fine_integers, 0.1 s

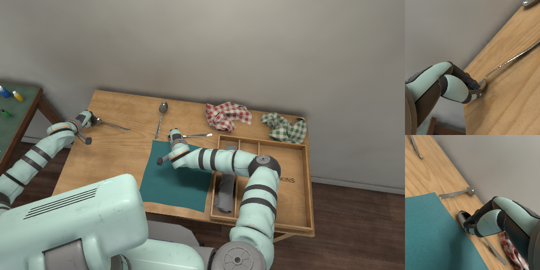R 520 6 22, 25 7 -97, 92 28 26, 0, tips 11 34 105, 18 39 105, 3 41 105. L 549 361 22, 26 -1 -97, -97 3 -26, 0, tips 13 -33 104, 18 -43 105, 4 -44 105. Base. Camera 52 -138 985, 47 3 -88, 14 -99 3
52042,572,2191,17635,23877,3115,0,1091,3419,10453,1787,3949,10461,335,4064,10490,54906,36070,2229,-20501,21202,-2848,0,1276,-3268,10433,1810,-4270,10531,363,-4420,10469,0,0,0

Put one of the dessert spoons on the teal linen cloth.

52059,550,2665,17638,23883,3124,0,1291,3966,10306,1732,3882,10400,390,4003,10451,54831,35984,2828,-20500,21211,-2844,0,1405,-4714,9892,1655,-3297,10109,330,-3947,10273,0,0,0
